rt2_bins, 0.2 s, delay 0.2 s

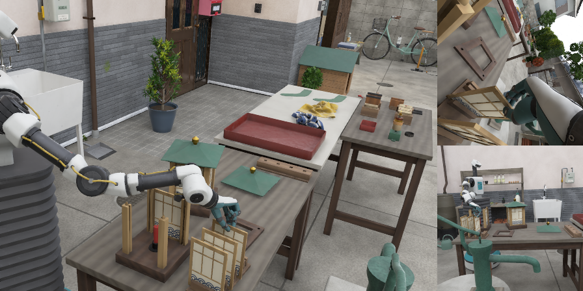R 595 -608 947, 26 -38 -89, 90 43 8, 5, tips 15 35 124, 24 56 125, 6 55 125, -10 40 66, -21 39 60. Base. Camera -142 -1511 1758, 54 74 -40, 83 -56 8

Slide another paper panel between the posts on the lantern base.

0 128 128 128 128 128 128 255 129 136 125 127 126 127 127 126 126 128 129 127 128 129 126 128 128 128
